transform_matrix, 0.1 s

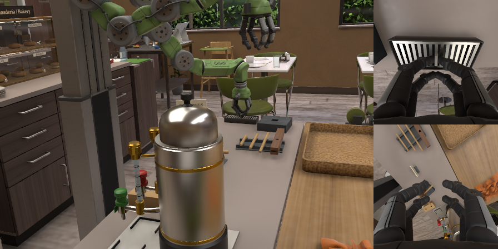R 636 -106 1201, 3 4 -100, 86 -51 1, 26, tips 18 -21 147, 18 21 147, -18 21 147, -18 -21 147. L 445 532 783, 1 17 -98, -100 6 1, 0, tips 19 8 146, 18 -8 146, -18 -5 145, -18 5 145. Base. Camera 858 -1377 1331, -34 89 -29, 94 34 -5
right matrix: 0.512 0.859 0.032 0.636 0.858 -0.513 0.037 -0.106 0.048 0.008 -0.999 1.201; gripper: 0.026; thumb: 0.018 -0.021 0.147; index: 0.018 0.021 0.147; middle: -0.018 0.021 0.147; ring: -0.018 -0.021 0.147
left matrix: -0.062 -0.998 0.006 0.445 -0.983 0.062 0.174 0.532 -0.174 0.005 -0.985 0.783; gripper: 0.000; thumb: 0.019 0.008 0.146; index: 0.018 -0.008 0.146; middle: -0.018 -0.005 0.145; ring: -0.018 0.005 0.145
base: 0.000 0.000 0.000

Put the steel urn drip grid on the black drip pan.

right matrix: 0.512 0.859 0.032 0.636 0.858 -0.513 0.038 -0.107 0.049 0.008 -0.999 1.201
left matrix: -0.062 -0.998 0.007 0.445 -0.983 0.062 0.174 0.532 -0.174 0.004 -0.985 0.783; thumb: 0.019 0.004 0.145; index: 0.018 -0.002 0.144; middle: -0.018 0.001 0.143; ring: -0.018 -0.001 0.143
